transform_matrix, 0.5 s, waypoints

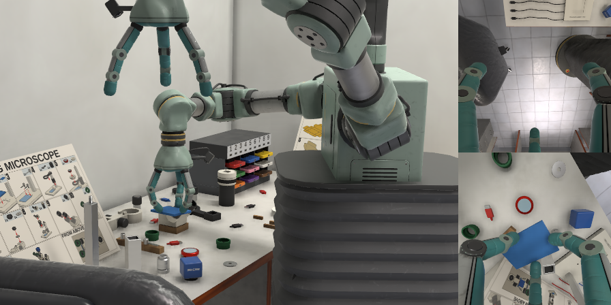R 453 -166 139, -2 8 -100, 23 97 7, 51, tips 0 -34 146, 27 16 146, -30 19 147. L 426 421 505, -1 0 -100, 0 -100 0, 142, tips 0 82 147, 71 -41 147, -71 -41 147. Base. Camera 315 1543 638, 0 -98 -21, -100 -1 2
right matrix: -0.974 0.226 -0.022 0.453 0.224 0.972 0.076 -0.166 0.038 0.069 -0.997 0.139; gripper: 0.051; thumb: 0.000 -0.034 0.146; index: 0.027 0.016 0.146; middle: -0.030 0.019 0.147
left matrix: 1.000 0.000 -0.010 0.426 0.000 -1.000 0.001 0.421 -0.010 -0.001 -1.000 0.505; gripper: 0.142; thumb: 0.000 0.082 0.147; index: 0.071 -0.041 0.147; middle: -0.071 -0.041 0.147
base: 0.000 0.000 0.000

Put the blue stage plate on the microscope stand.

right matrix: -0.974 0.226 -0.020 0.453 0.224 0.972 0.077 -0.166 0.037 0.070 -0.997 0.140; gripper: 0.036; thumb: 0.000 -0.011 0.137; index: 0.001 0.001 0.133; middle: -0.001 0.000 0.132
left matrix: 1.000 0.000 -0.010 0.426 0.000 -1.000 0.003 0.421 -0.010 -0.003 -1.000 0.505
base: 0.005 0.020 0.202
